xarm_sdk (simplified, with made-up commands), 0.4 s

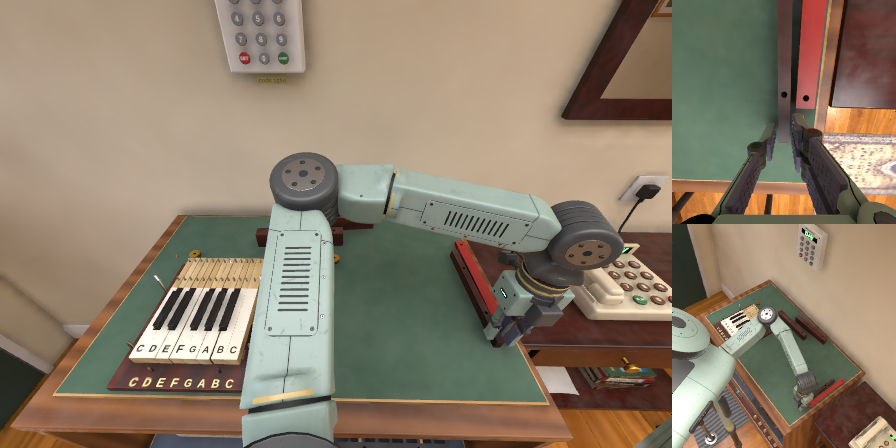R 340 -419 46, 0 0 -100, -39 -92 0, 19. Base. Camera 234 -34 517, 71 -31 -64, -40 -92 0
arm.set_servo_cartesian([339.9, -419.4, 45.9, -179.8, 0.0, -22.9])
arm.set_gripper_position(138)
base.move(0.0, 0.0, 0.0)

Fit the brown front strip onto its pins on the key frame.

arm.set_servo_cartesian([339.9, -419.4, 39.8, -179.9, -0.1, -23.1])
base.move(0.0, 0.1, 0.0)
